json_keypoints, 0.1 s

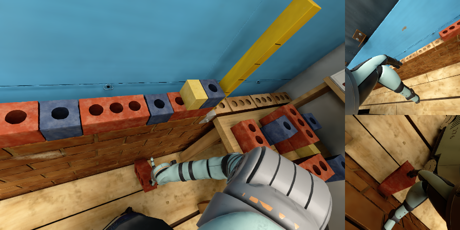R 292 -351 233, 67 -30 -68, -62 28 -73, 81, tips 13 -31 89, 18 107 92, 4 111 90. L 318 459 1003, 0 0 -100, -100 0 0, 81, tips 13 10 103, 18 -89 104, 3 -90 105. Base. Head -49 38. Camera 290 -63 1067, 16 -60 -79, -66 -66 36
{"right": {"points": [212.0, -314.7, 314.8, 323.5, -364.7, 270.0, 261.1, -336.4, 196.2], "thumb": [13.2, -31.4, 88.9], "index": [17.5, 107.0, 92.1], "middle": [3.8, 111.3, 90.4]}, "left": {"points": [318.0, 458.7, 1122.9, 267.5, 458.8, 1003.0, 368.1, 458.7, 1002.9], "thumb": [12.7, 10.3, 103.3], "index": [17.8, -89.0, 104.3], "middle": [3.5, -89.5, 105.2]}, "base": [0.0, 0.0, 0.000], "head": [-0.854, 0.662]}

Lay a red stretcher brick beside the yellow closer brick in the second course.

{"right": {"points": [226.6, -320.0, 307.9, 342.4, -372.3, 279.7, 289.3, -348.7, 197.6], "thumb": [13.2, -31.3, 89.5], "index": [19.5, 94.3, 98.1], "middle": [2.9, 83.6, 100.0]}, "left": {"points": [318.4, 457.7, 1123.5, 268.0, 458.1, 1003.6, 368.6, 457.9, 1003.5]}}
